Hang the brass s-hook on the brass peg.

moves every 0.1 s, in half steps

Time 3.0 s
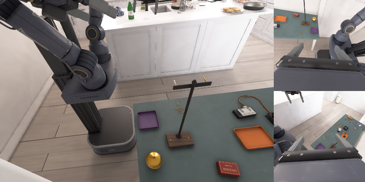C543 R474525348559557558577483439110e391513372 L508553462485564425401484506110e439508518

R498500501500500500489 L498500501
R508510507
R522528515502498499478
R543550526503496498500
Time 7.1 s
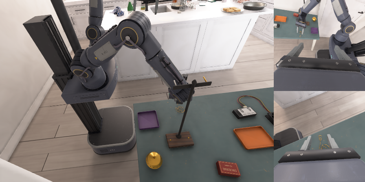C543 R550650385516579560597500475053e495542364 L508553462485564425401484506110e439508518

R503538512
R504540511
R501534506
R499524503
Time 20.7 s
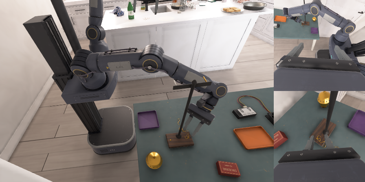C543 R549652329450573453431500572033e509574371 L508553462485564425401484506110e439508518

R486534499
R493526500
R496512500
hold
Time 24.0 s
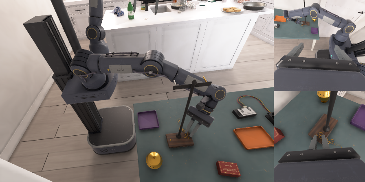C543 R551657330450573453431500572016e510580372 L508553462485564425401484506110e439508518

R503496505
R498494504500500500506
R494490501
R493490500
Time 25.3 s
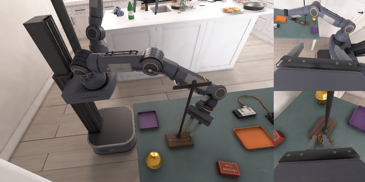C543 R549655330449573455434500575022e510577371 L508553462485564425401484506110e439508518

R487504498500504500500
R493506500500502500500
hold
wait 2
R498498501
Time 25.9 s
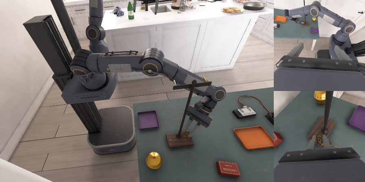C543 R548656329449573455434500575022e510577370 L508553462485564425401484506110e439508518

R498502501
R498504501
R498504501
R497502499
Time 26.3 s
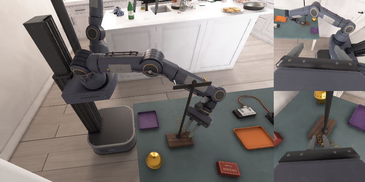C543 R548657329449573455434500575022e510578370 L508553462485564425401484506110e439508518

R497502499
hold
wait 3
R498500501
hold
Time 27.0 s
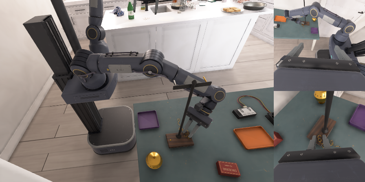C543 R548657329449573455434500575022e510578370 L508553462485564425401484506110e439508518

hold
R498500501500502500497
hold
hold
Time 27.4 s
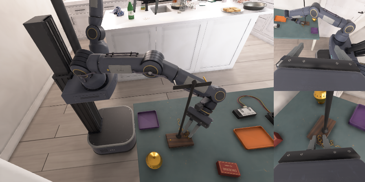C543 R548657329448573455435500576022e510579370 L508553462485564425401484506110e439508518

R498500501500500500497
R497500502500500500497
R497500502500500500497
R496500500502500499497
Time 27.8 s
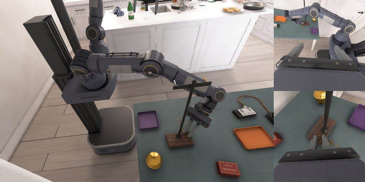C543 R548657330448573455435500576016e510579370 L508553462485564425401484506110e439508518

R497500499502500499497
R497500499500500500497
R498500501500500500497
R497500502500500500497
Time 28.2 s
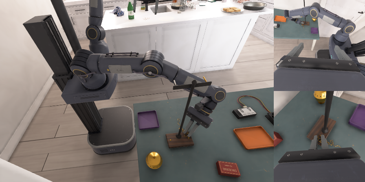C543 R548657329448573455435500576012e510579370 L508553462485564425401484506110e439508518

hold
R496492500500500500497
R497480499
R497458499
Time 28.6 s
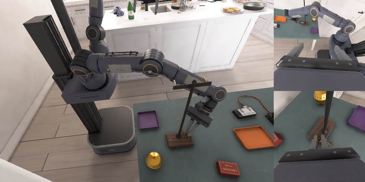C543 R548656329448573455435500576012e510578370 L508553462485564425401484506110e439508518

R498438501
R498442501
R498468501
hold
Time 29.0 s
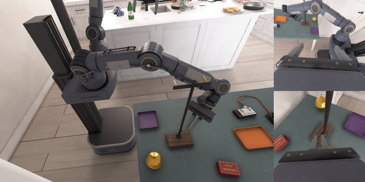C543 R548646329448573455435500576012e508570370 L508553462485564425401484506110e439508518

hold
hold
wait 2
R496470516494496501500
R496440533486490504500
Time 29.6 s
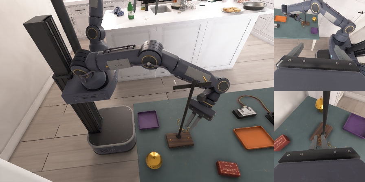C543 R548642331448571452433502574012e508569371 L508553462485564425401484506110e439508518

R497424543472480507500
R496426541459474512500
R498428540452470516500
R498430536452470516500
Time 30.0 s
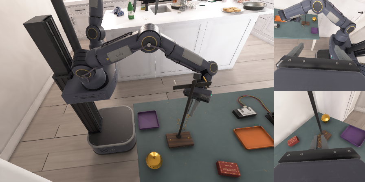C543 R548629339453553429422513561012e508558385 L508553462485564425401484506110e439508518

R497430534451468515500e493478587
R497426534451466515500
R497422534452468514500
R497412534451466515500
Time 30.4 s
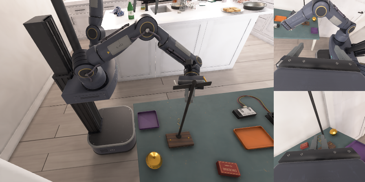C543 R548612347472516405407521531012e505552401 L508553462485564425401484506110e439508518

R499404531451468515500
R500398528449470516500
R499406519449474516500
R499420510446478515500
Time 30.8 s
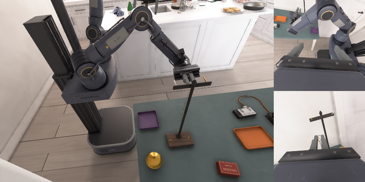C543 R548592352493478403401516504011e500547414 L508553463485564425401484506110e439508518

R500440500446482515500
R501456495445484513500
R499468491451488512500
R498476489459490512500
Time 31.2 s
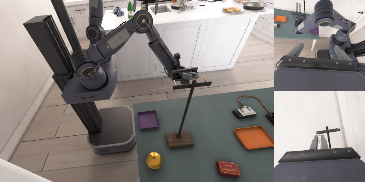C543 R548584351506445417401505489011e501553419 L508553463485564425401484506110e439508518

R500480488468492509500
R499482487478496506500
R499488491
hold
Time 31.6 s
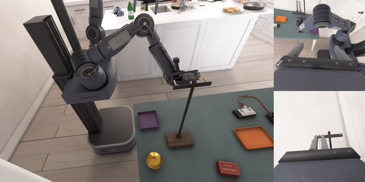C543 R549581349511435425401500486011e503557419 L508553462485564425401484506110e439508518

R497500499500500500500
hold
hold
hold
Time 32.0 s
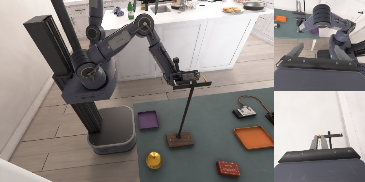C543 R549581349511435425401500486011e503557419 L508553463485564425401484506110e439508518

hold
R502486487
R504474475
R506472466
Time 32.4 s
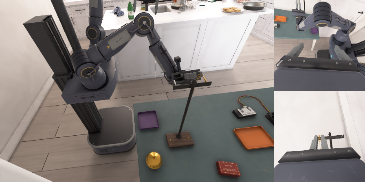C543 R550578346511435425401500486011e503556418 L508553463485564425401484506110e439508518

R504482467
R503492468e506504490
R502498471
R503502477
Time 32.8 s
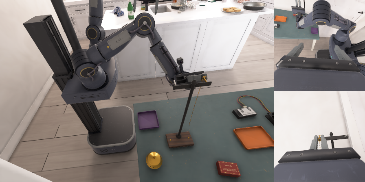C543 R551576339511435425401500486011e504555415 L508553463485564425401484506110e439508518

R501502481
R499502487
R498502489
hold
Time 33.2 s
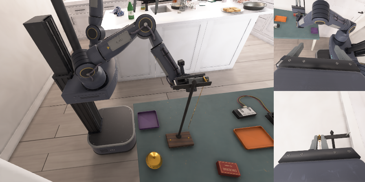C543 R551577337511435425401500486011e504556413 L508553462485564425401484506110e439508518

hold
hold
R498500501500500500515
hold
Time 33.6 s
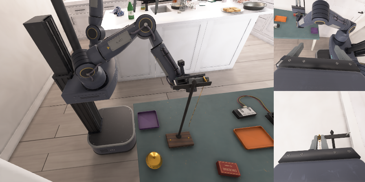C543 R551577337511435425401500486012e505557413 L508553462485564425401484506110e439508518

hold
R497498499
R497498499500500500508
R496502505
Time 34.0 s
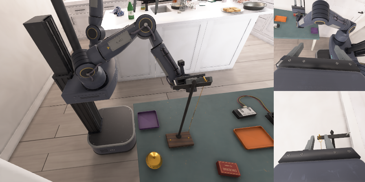C543 R551577337511435425401500486035e505557413 L508553462485564425401484506110e439508518

R495508515500500500511
R493518532
R491526549500500500515
R488532560
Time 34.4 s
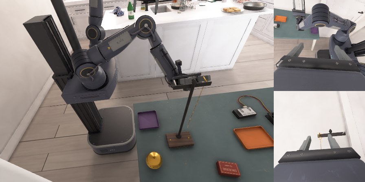C543 R550582344511435425401500486060e504558416 L508553462485564425401484506110e439508518

R488534563500500500511e491530552
R490530554e488540563
R493522543e486540559
R493512525e490526536
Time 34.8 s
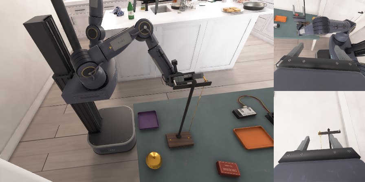C543 R549588355511434425401499486070e502565427 L508553463485564425401484506110e439508518

R494506510
hold
hold
hold
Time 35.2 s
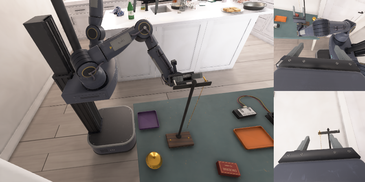C543 R548588356511435425401499486070e501566429 L508553463485564425401484506110e439508518

hold
R499498498
R498498497
hold
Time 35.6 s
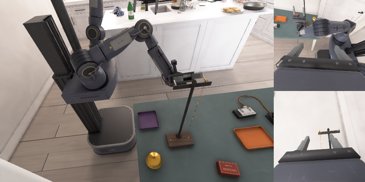C543 R548588355511435425401500486070e501566429 L508553463485564425401484506110e439508518

hold
hold
hold
hold
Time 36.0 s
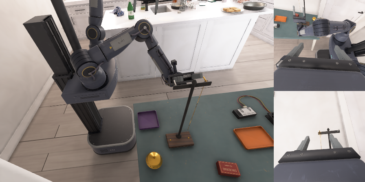C543 R548588355511435425401500486070e501566429 L508553463485564425401484506110e439508518

hold
hold
hold
hold
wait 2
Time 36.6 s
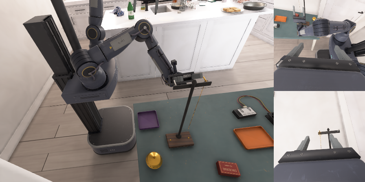C543 R548588355511435425401500486070e501566429 L508553463485564425401484506110e439508518

hold
hold
hold
hold
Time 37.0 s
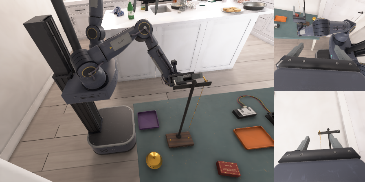C543 R548588355511435425401500486070e501566429 L508553463485564425401484506110e439508518

hold
hold
hold
hold
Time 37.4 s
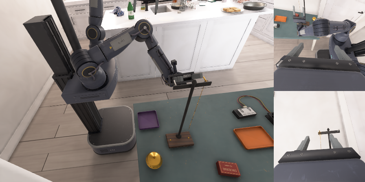C543 R548588355511435425401500486070e501566429 L508553463485564425401484506110e439508518

done
